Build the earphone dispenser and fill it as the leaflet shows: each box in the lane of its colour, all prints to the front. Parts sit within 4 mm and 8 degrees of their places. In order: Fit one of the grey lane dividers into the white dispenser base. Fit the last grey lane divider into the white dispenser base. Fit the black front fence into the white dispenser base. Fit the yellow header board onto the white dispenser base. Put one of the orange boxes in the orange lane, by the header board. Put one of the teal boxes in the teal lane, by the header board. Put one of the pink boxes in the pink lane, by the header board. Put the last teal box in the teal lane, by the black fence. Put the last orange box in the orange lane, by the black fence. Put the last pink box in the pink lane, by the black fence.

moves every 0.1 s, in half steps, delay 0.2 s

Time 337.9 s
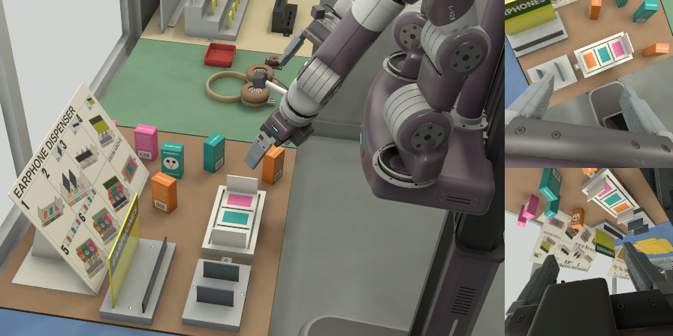C539 R536703591442574466568521429094e591595600 L518698512468590528564499576094e578591501

hold
B500500503
B499500511
B497500522
B496500532
B496500542
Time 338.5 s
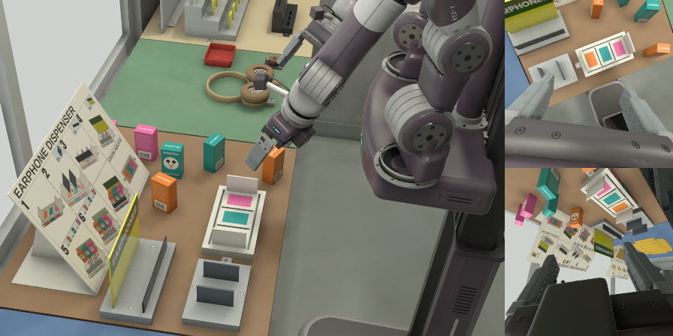C539 R535703589442574464569521431094e591595600 L519698510467590527563499578094e579591500

R502498500 B495500551
B493500559
B492500566
B492500572
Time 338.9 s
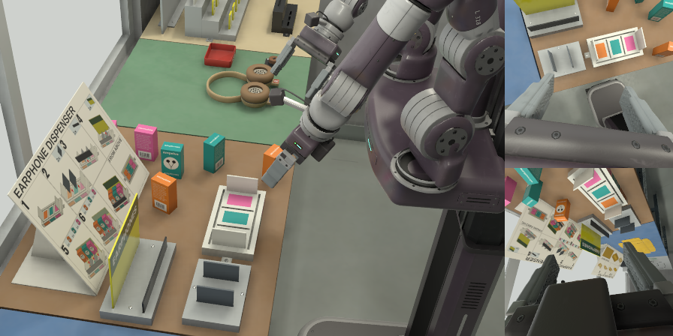C539 R532703578448574457578521441094e586595597 L527698498464590523552499586094e586591497

B492499575
B492499578
L500498502 B492500579
B491500579
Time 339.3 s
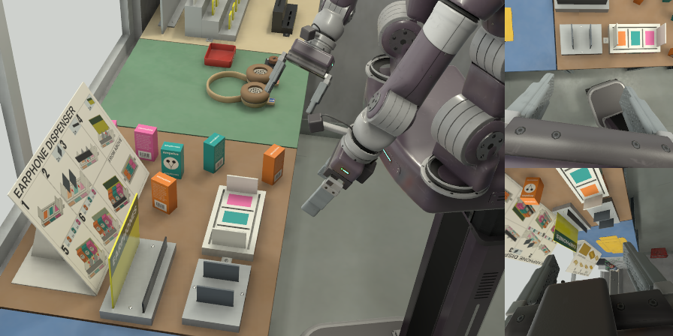C539 R530702560459574446589521460094e579595590 L543698480459590514531499595094e601591493

B491500577
B492500572
B493500567
B493499561
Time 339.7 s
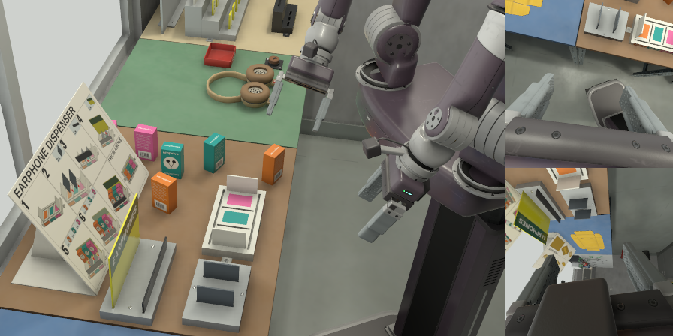C539 R532702541472574438596521482094e573595582 L563698466457590504508499600094e617591492

B494500552
B495500544
B496500535
B498500524
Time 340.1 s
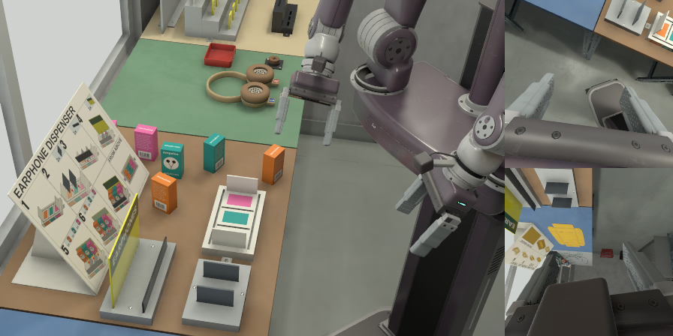C539 R537702527484574434598521499094e569595574 L581698460457590496491499600094e629591494

B499500513
hold
hold
hold
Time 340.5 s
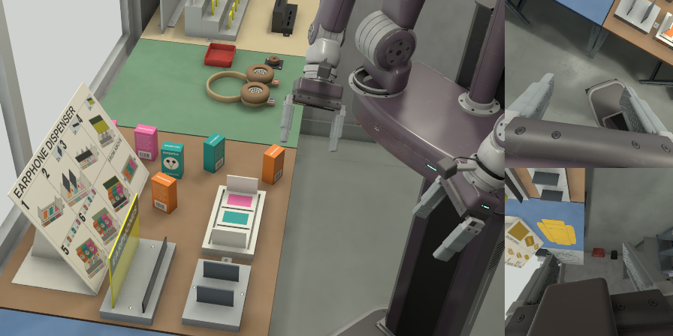C539 R539702522488574433598521505094e568595571 L587698458457590494484499599094e635591496

hold
hold
R492506500505496503460
R483514497511492506460
R470524493518488509460
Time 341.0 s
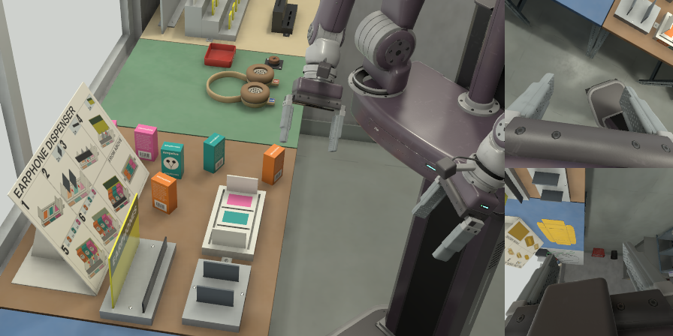C539 R539703523488574434598521505094e568595571 L587698458458590494484499599094e635591496

R461532489523484512467
R457536488525482514500
R455536486525480516500
R455536486525480516500
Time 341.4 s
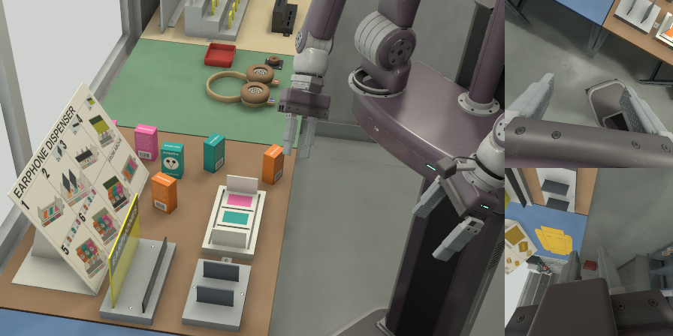C539 R532709521489582443594526519028e562597567 L587698458458590494484500599094e635591496

R456536484525480516500
R457536480526480518500
R459536477526480518500
R461536475526480518500
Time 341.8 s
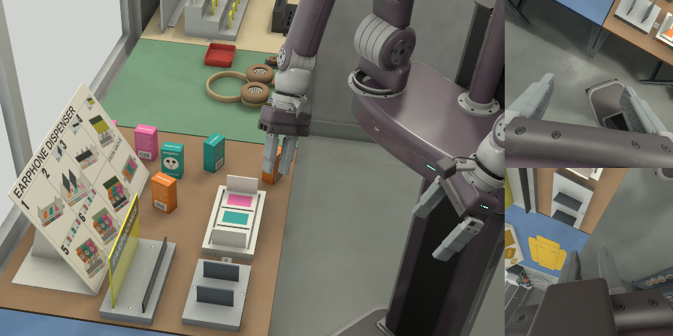C539 R522717517487590458587531539028e554601559 L587698458458590494484500599094e635591496

R461534475524478518500
R462534473524478518500
R466532470524480520500
R467532468524480520500
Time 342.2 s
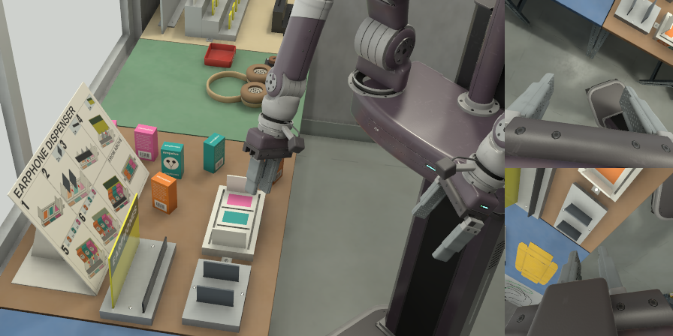C539 R513726511481594472574532558028e548608548 L587698458458590494484500599094e635591496

R469532467524480520500
R473530464524480520500
R474528462524478520500
R478530461522478520500
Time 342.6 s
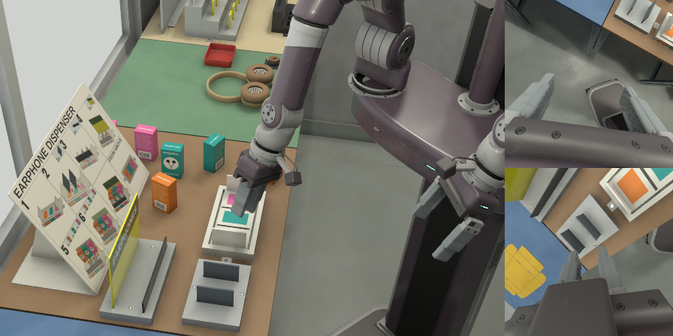C539 R506734504471595486560530574028e544615537 L587698458458590494484500599094e635591496

R482530461522480520500
R487526462523480522500
R491526461523480522500
R495526460523482522500
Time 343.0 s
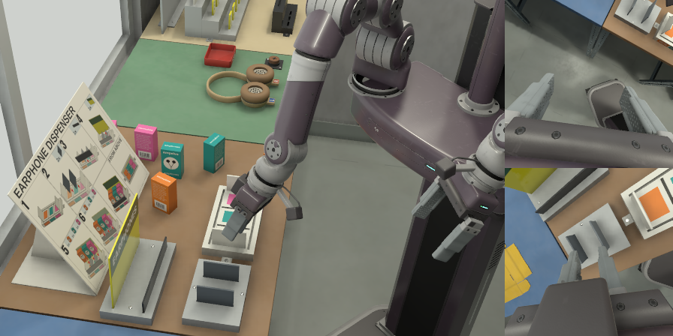C539 R502741495458591497543523587028e544625525 L587698457458590494484500599094e635591496

R496524460523482522500
R500524459523480522500
R505524460523480522500
R507524464521482523500
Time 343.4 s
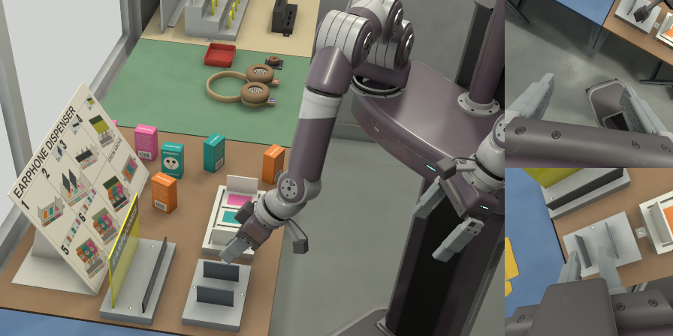C539 R500747487444583505527512595028e547636514 L587698457458590494484499599094e635591496

R506526468518484521500
R497528482511490514500
R485528497
R486516503
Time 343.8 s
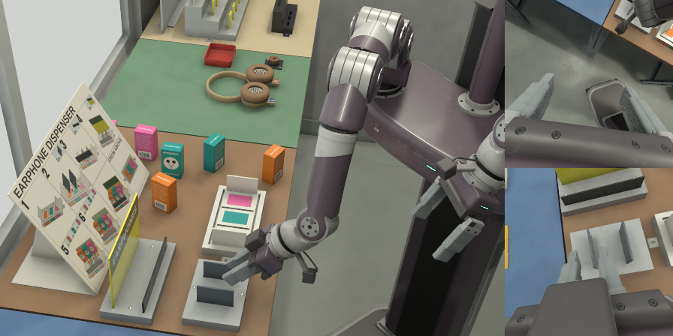C539 R501753479431572509514500599028e553649506 L587698457458590494484499599094e635591496

hold
hold
R502498502500500500500
hold
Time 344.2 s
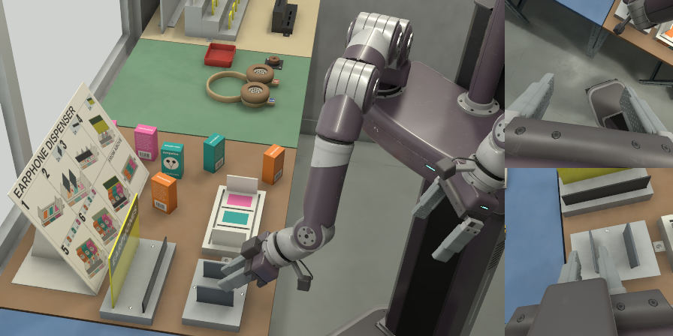C539 R499756479430571509513500599028e552654505 L587698457458590494484499599094e635591496

hold
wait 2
R501498504
R501496506
hold
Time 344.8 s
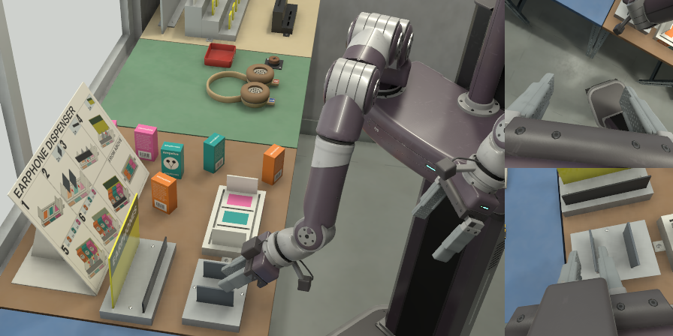C539 R499756479430571509513500599028e552654505 L587698457458590494484499599094e635591496

R500498502
hold
hold
R491510506
R480522510502500500500
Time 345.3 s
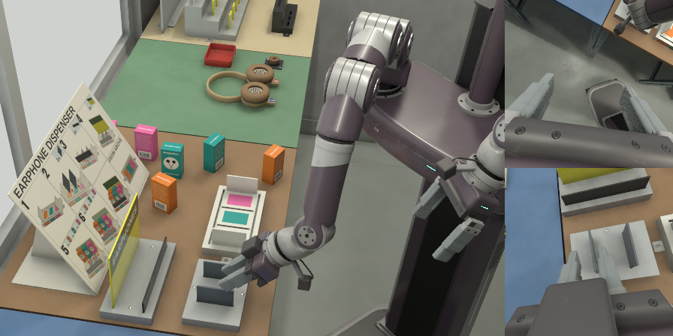C539 R499756479430571509513500599028e552654505 L587698457458590494484499599094e635591496

R474530511
R471530510
R477528506500500502500
R483522505
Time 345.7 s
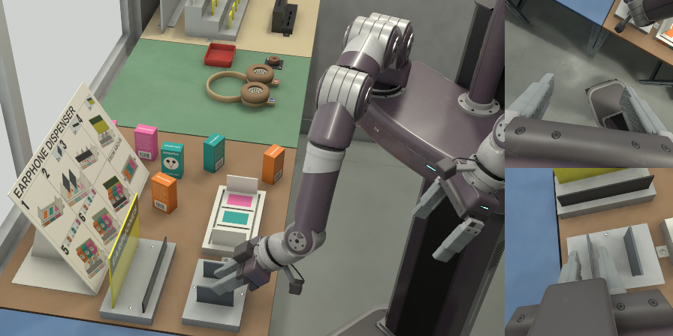C539 R495761480431571510514499599028e550658505 L587698457458590494484499599094e635591496

R491512506
hold
hold
hold
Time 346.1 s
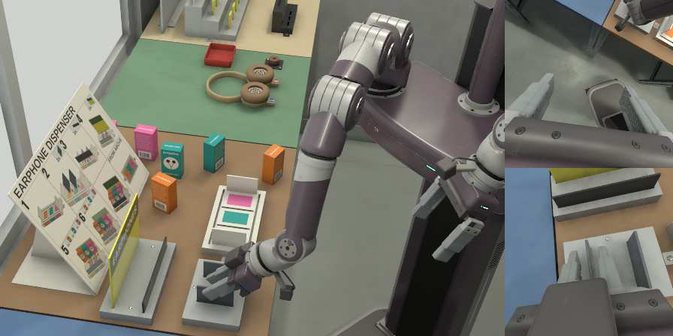C539 R491766481430571511514499599028e547664506 L587698457458590494484499599094e635591496

hold
R500498500500500500472
hold
R502498502
hold
R500494502
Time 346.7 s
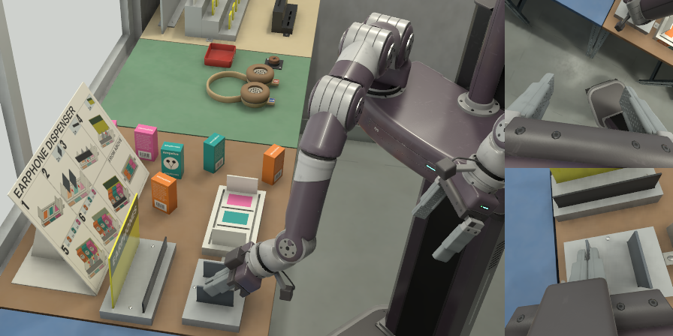C539 R491766481430571511514499599003e547664506 L587698457458590494484499599094e635591496

R500478502
R501460504
R501444506
R503434514
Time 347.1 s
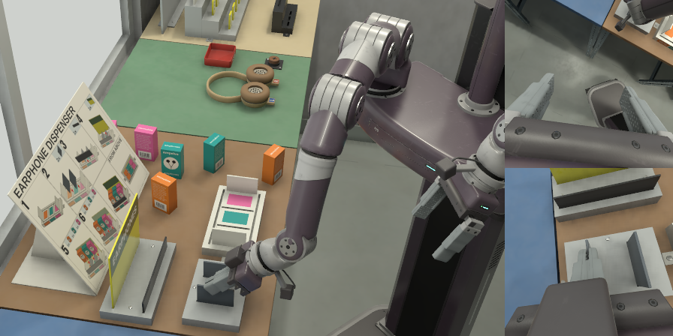C539 R491764481430571510514499599003e547662506 L587698457458590494484499599094e635591496

R506436544
R510442575
R514450595
R515458603
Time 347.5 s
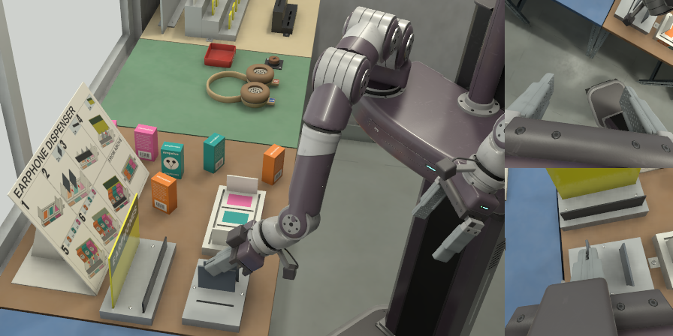C539 R492751485430571510513499599003e548648509 L587698457458590494484499599094e635591496

R515470609
R515482611
R517492611e489480549
R517500613e487490549
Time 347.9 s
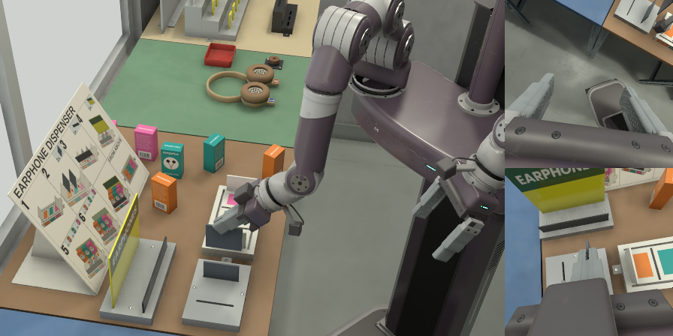C539 R495742506430571509513499599003e547634518 L587698457458590494485499599094e635591496

R517510613e481502548 Le503500504
R515518611e474516546
R514530607
R515538599
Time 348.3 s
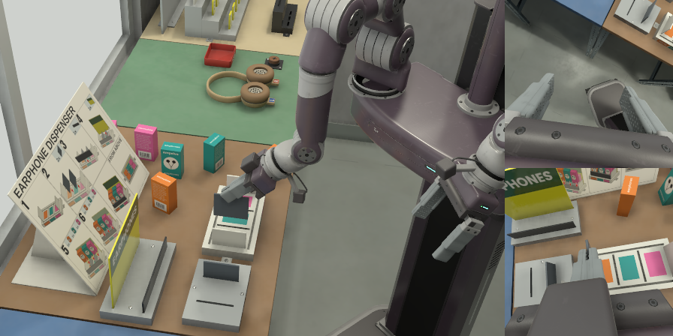C539 R498742529430571510513499599003e543632529 L587698457458590494485499599094e635591496

R514548585
R512552563
R507548535
R505538513
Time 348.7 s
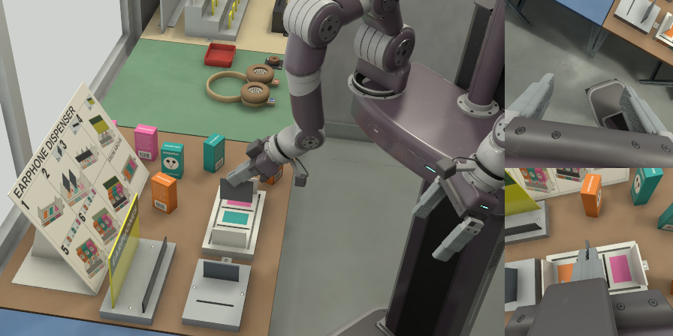C539 R501750550430571510513499599003e535640539 L587698458458590494484499599094e635591496

R502522502
R502506500
hold
hold
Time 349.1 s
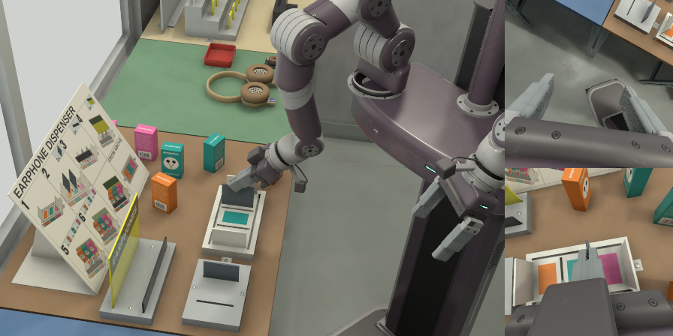C539 R501759555430571510514499599003e531650541 L587698458458590494484499599094e635591496

hold
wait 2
R502498498
hold
hold
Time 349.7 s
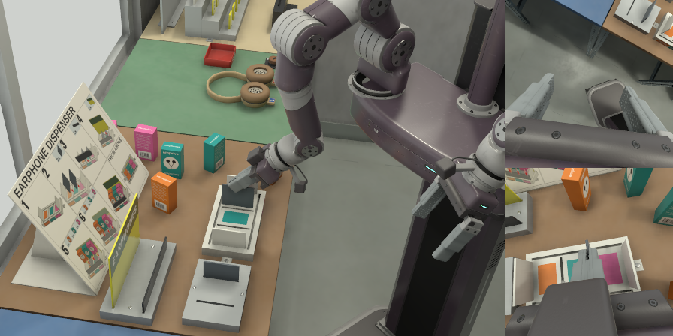C539 R502759555430571510514499599003e531650541 L587698458458590494484499599094e635591496

hold
R500500500500500498508
R502502500499500494500
R502502500499500494500
R500502500499498496500
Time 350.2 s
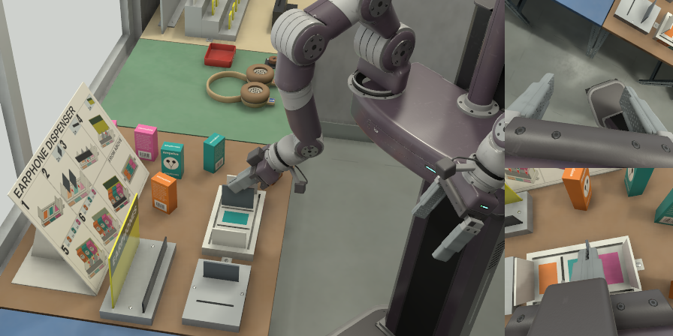C539 R501759554431572510514499599003e531650540 L587698458458590494484499599094e635591496

R500504500
R500506502500500498500
R500506502
R500504500
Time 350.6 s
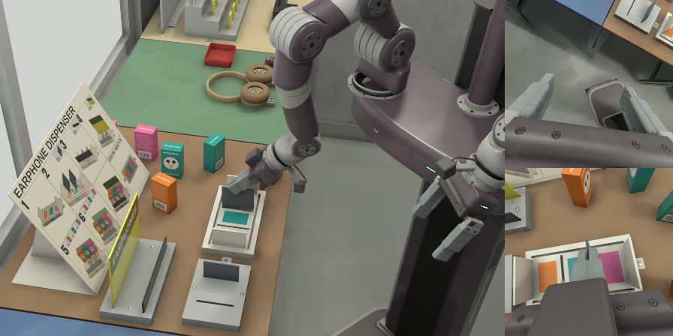C539 R501760554433574509513499599003e530649541 L587698458458590494484499599094e635591496

R500504500
R500504502500500502500
R502504502501500504500
R504506499501500506508
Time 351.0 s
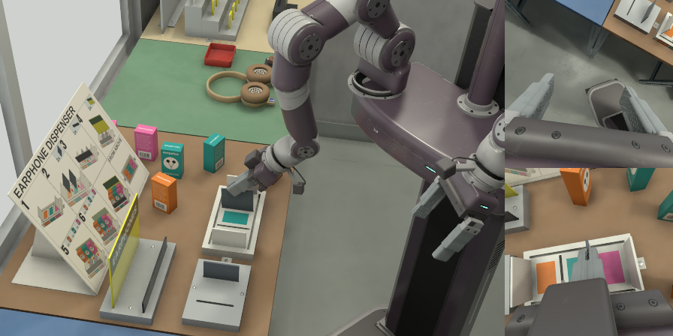C539 R501761554433574510513499599003e529650541 L587698458458590494484499599094e635591496

R504506499501500506500
R504506499
R502508500
R502508502
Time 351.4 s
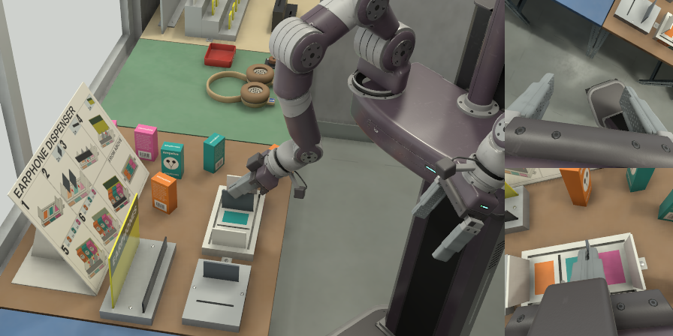C539 R502763554431571510513499599003e530654540 L587698458458590494484499599094e635591496

R502504502
hold
hold
R500498502500500500519
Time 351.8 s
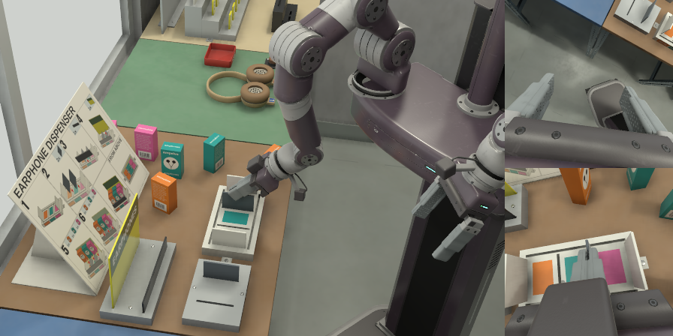C539 R502764554430571510513499599003e530655539 L587698458458590494484499599094e635591496

hold
hold
R502500500
R508492499
